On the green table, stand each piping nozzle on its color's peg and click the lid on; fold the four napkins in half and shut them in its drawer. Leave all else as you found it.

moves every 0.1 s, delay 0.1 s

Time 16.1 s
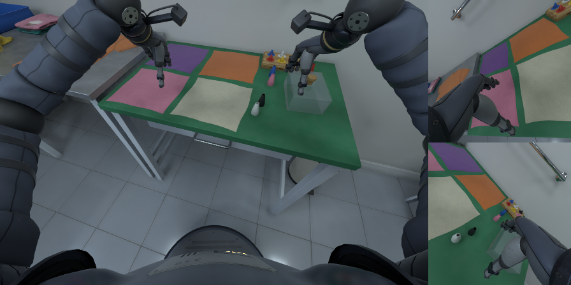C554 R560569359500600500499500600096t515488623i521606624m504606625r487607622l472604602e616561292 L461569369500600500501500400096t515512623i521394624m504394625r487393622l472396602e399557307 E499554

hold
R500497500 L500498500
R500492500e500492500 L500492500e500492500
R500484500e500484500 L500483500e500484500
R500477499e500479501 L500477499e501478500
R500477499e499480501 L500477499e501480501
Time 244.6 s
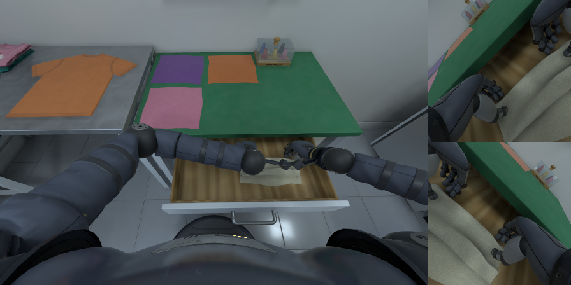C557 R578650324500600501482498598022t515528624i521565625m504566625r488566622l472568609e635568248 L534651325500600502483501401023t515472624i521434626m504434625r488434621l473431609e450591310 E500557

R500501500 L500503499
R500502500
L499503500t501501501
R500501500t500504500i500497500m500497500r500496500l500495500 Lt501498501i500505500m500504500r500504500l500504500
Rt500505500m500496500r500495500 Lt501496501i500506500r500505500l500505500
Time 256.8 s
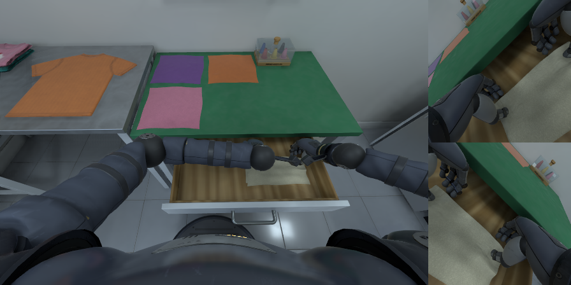C557 R584648325500600498482502598028t515525624i521568625m504568625r487568622l472570609e636564247 L540648325500600498484498401029t515475624i521431625m504431625r488432622l473430609e455597305 E500557

R500493497501500500500 L499492497501500500500
R500486495t500495500i500505500m500505500r500506500l500506500 L499486495t500504500i500496500m500496500r500496500l500495500
R500483494501500500500t500493500i500507500m500507500r500508500l500507500 L498483495501500500500t500507500i500493500m500493500r500493500l500493500
R499482494 L497482494501500500500
R499481494 L496482494
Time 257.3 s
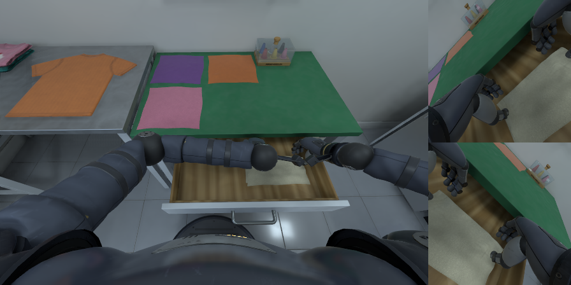C557 R584641323500600500482500598040t515519624i521574625m504574625r487575622l472577609e637558244 L539641322501600500483500401039t515480624i521426626m504426625r488426622l472424609e454595307 E500557

R498481495 L496482495e499492505
R497482495 L496482496
R498483496 L496483496
R498486496500500500500 L496485495500500501500
R498489497 L497488496
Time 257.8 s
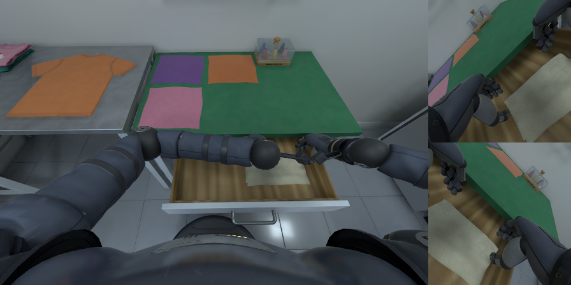C557 R583632320500600500482500598042t515518624i521575625m504575625r487576622l472577609e638553241 L537633320500600500484500401041t515481624i521425626m504425625r488425622l472423609e453592308 E500557

R499494498 L499494498
hold
L500500500
hold
R499499500t500496500i500505500m500505500r500504500l501505500 L499499500t500504500i500496500m500496500r500496500l500496500
R498495500t500490500i500510500m500511500r500510500l501509501 L498496500t500511500i500489500m500489500r500489500l500490500
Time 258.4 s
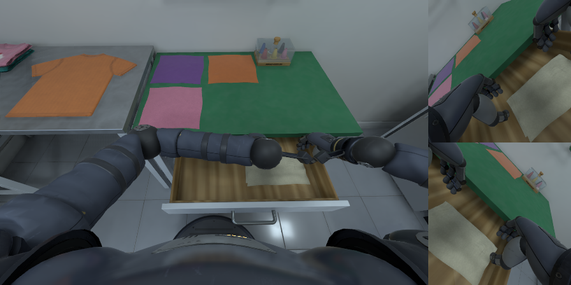C557 R583630319500600500482500598042t515518624i521575625m504575625r487576622l472577609e638551240 L537630319500600500484500401041t515481624i521425626m504425625r488425622l472423609e453591309 E500557

R497491500 L497492500t500510500
R496486500i500506500 L495486500e497487508
R494481501l500502500 L492481501l500498500e494478513
R490477502 L488476502e490480511
R484474504 L482475504e485485508
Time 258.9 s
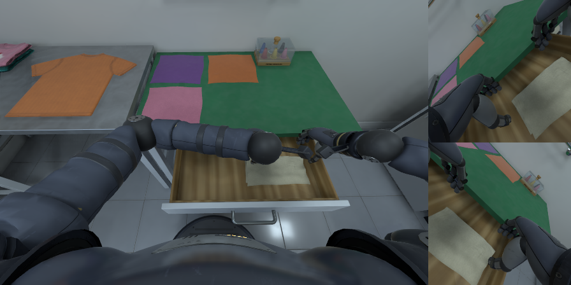C557 R580621320500600500482500598062t515508624i521586625m504586625r487586622l473588610e638550240 L533621320500600500484500401062t515492624i521414626m504414625r488414622l472412609e450584313 E500557

R474477508l500501499 L473478508500500500500
R465483512l499502499 L464482513
R460488515l500501500 L460488515
R459492517501500500500e484538546 L459493516500500500500
R459494517e479533548 L458494516
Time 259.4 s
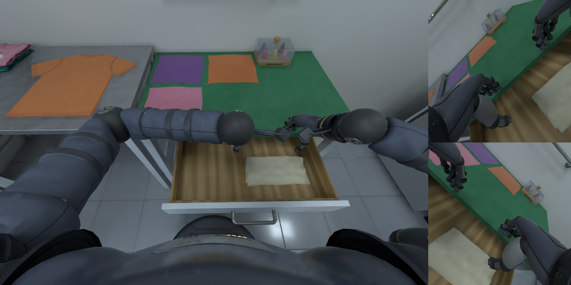C557 R564613326500600500482500598062t515508624i521586625m504586625r487586622l472590609e635562252 L516613325500600500484500401062t515492624i521414626m504414625r488414622l472412610e436580315 E500557

R459494516 L458494516
R459495515l500499500 L458495516501500500500
R459495516 L459495516e457489488
R458494516501500500500 L459495516
R458494516 L458494516
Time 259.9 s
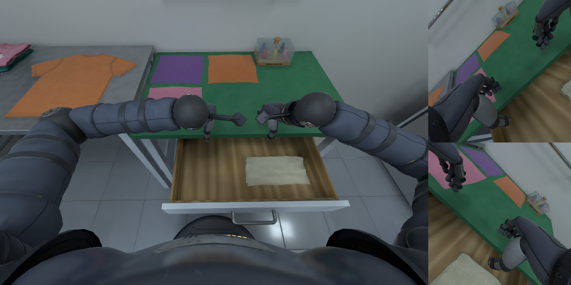C557 R541610335500600501482499598062t515508624i521586625m504586625r487586622l473588609e621579278 L494610335500600501484501401062t515492624i521414626m504414625r488414622l472412610e411576310 E500557

R459495516 L458495516
R459496516e461505533 L457496516e464497476
R458498516e461503530 L458498516e467497474
R458500516501500500500e460503526 L458500516e469493475
R459501516 L458501517e471490475
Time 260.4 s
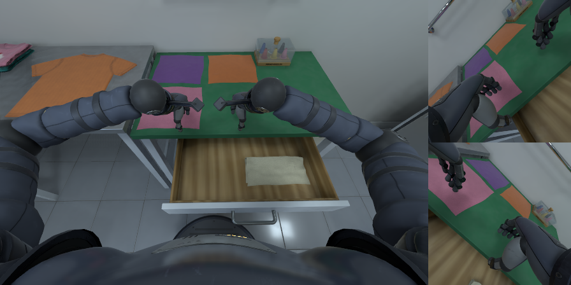C557 R516608345500600501483499598062t515508624i521586625m504586625r487586622l472588609e595584301 L468608345500600501484501401062t515492624i521414626m504414625r488414622l472412610e387572295 E500557

R459502517 L458502517
R458502517 L458502517
R458502516 L459502516
R459502516 L459503516
R461503516 L460503516
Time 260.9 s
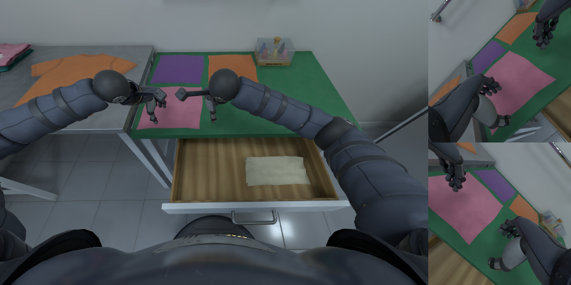C557 R493609355500600501483499598062t515508624i521586625m504586625r487586622l472588609e573584310 L445609354500600501484501401062t515492624i521414626m504414625r488414622l472412610e375567282 E500557

R466506514e468495508 L465505514
R471508511 L471508512
R480512507 L480512508
R488515504 L488515504
R494514502 L494514502
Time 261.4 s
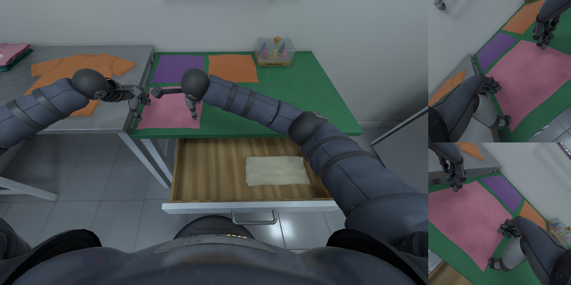C557 R480614360500600501482499598062t515508624i521586625m504586625r487586622l472588609e561583313 L432614360500600501484501401062t515492624i521414626m504414625r488414622l472412610e372566277 E500557

R498512501 L497512501
R499511500 L499511500
R500510500 L500511500
R500509500 L501509500
R500508500 L501507500
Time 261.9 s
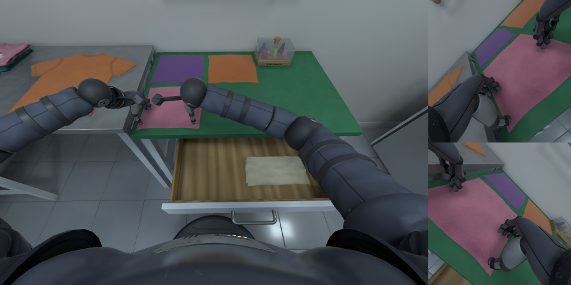C557 R478621361500600502482498598062t515508624i521586625m504586625r487586622l472588609e559587311 L430621360500600501484501401062t515492624i521414626m504414625r488414622l472412610e372569276 E500557

R500504500 L500504500
hold
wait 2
R500501500
L500502500
R500502500 L500503500
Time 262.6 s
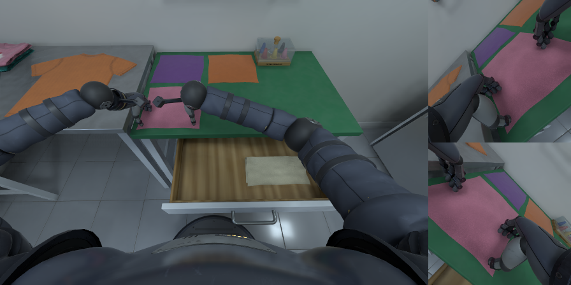C557 R478622361500600502483498598062t515508624i521586625m504586625r487586622l472588609e559588311 L430622361500600501484501401062t515492624i521414626m504414625r488414622l472412610e372569276 E500557

L501503500
R501501499 L501503500
R501501499 L500503499
R500502500 L500504499
R500502501
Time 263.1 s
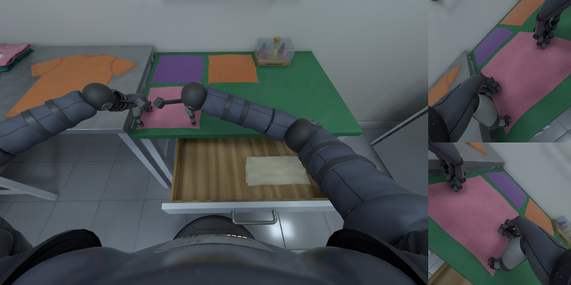C557 R478623361500600502482498598062t515508624i521586625m504586625r487586622l472588609e559588311 L430623361500600501484501401062t514492624i521414626m504414625r488414622l472412610e372570276 E500557

R500502500t500506500i500494500m500495500r500495500l500495500 Lt501494500i500504500m500505500r500505500l500503500
R500501499 L499504498
R500501499m500495500r500495500 Li500504500l500503500
R500501499t500506500i500495500m500495500r500495500l500496500 L499504498t501494500i500505500m500505500r500505500l500503499
R501501499i500495500m500495500r500495500l500496500 L499504498i500505500m500505500r500505500l500503500
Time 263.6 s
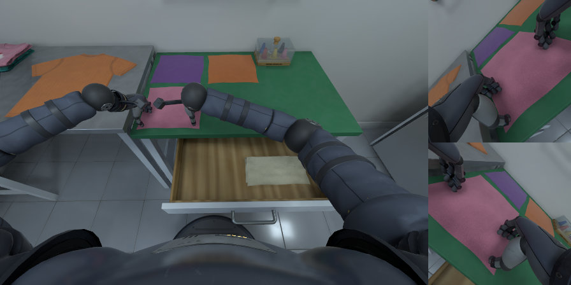C557 R478623360500600502482498598054t515512624i521580625m504580625r487581622l473583609e559588311 L430623360500600501484501401057t514490624i521418626m504417625r488419622l472416610e371570276 E500557

R501502499t500505500i500495500m500495500r500495500l500496500 L499504497t501495500i500505500m500505500r500505500l500504500
R500502499t500505500i500495500m500495500r500495500l500496500 Lt500495500i500505500m500505500r500506500l500505500
R500501498i500496500m500495500r500495500l500496500 L499504498t501495500i500506500m500505500r500506500
Rt500505500i500496500m500496500r500494500l500496500 L499505497i500506500m500505500r500506500l500504500
R501502499t501504500i500496500m500496500r500494500l500496500 L499505497t501495501i500507500m500505500r500506500l500505500
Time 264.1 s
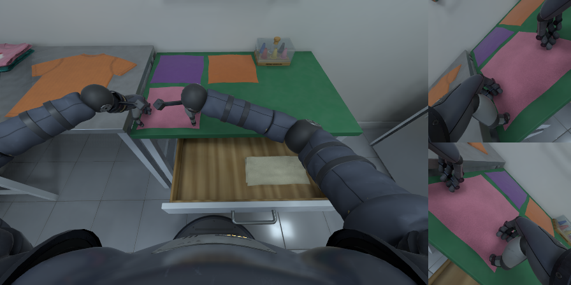C557 R478623359500600502482498598042t514516624i521573625m504573625r487573622l472576609e559589310 L430623359500600502484502401048t514486624i521424626m504422625r488427622l472422609e371570275 E500557

R501502499t501505500i500496500m500496500r500494500l500496500 L499504497t501495500m500505500r500506500l500505500
R501502499t500505500i500496500m500496500r500494500l500495500 L499505497t501495500i500502499m500505500r500506500l500505500
R501502499i500496500m500496500r500494500l500495500 L499505498t501495500m500505500r500506500l500505500
R500502499t500505500i500496500m500496500r500494500l500495500 L499504497t501495500m500505500r500506499l500505500
R500502499t500505500i500496500m500496500r500494500l500495500 L499504497t501495500m500506500r500506499l500505500
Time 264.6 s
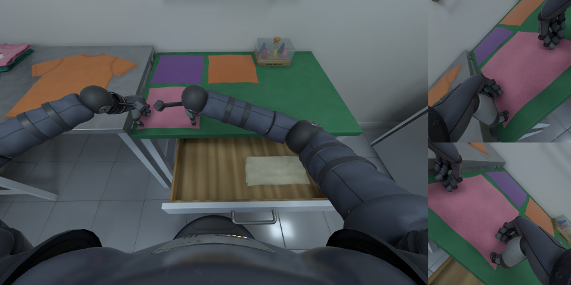C557 R479623358499600502482498598030t515521624i521566625m504566625r487563622l472569609e560589310 L430623358500600502484502401037t514481624i521428625m504430626r488437622l472430609e370569274 E500557

R501502499t500505500i500496500m500496500r500494500l500494500 L499504498t501494500m500506500r500506500l500505500
R501502499t501505500i500496500m500496500r500494500l500494500 L499504498t501494500m500501499l500505500
R501502499t500506500i500496500m500496500r500494500l500494500 L499504497t500494500m500501499r500505500l500506500
R501502499t500506500i500495500m500495500r500494500l500494500 L499504496t500495500r500506500l500506500
R501502499t500506500i500495500m500495500r500494500l500494500 L499504497t500495500l500506500
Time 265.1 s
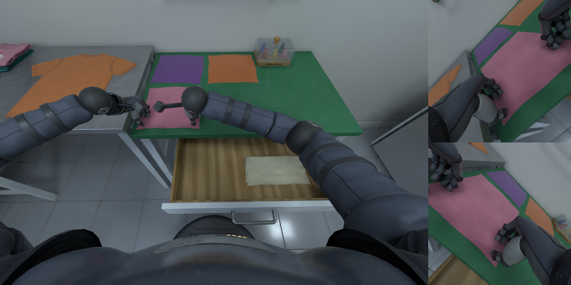C557 R479623357500600502482498598021t515525624i521560625m504561625r487554622l472561609e560589310 L430623357500600502484502401029t515474624i521427625m504432625r488445622l472438609e370569273 E500557

R501502499t500507500i500495500m500495500r500494499l501494500 L499504498t500496500r500505500l500506500
R500502499t500507500i500495500m500495500l501494500 L499504498t500496500r500505500l501506500
R500502499t500508500i500495500m500495500l501494500 L499504498t500496500l501506500
R500503499t500509499i500495500m500495500 L499504498t500496500l500506500
R501503500t500509499i500494499m500495500 Lt501496500
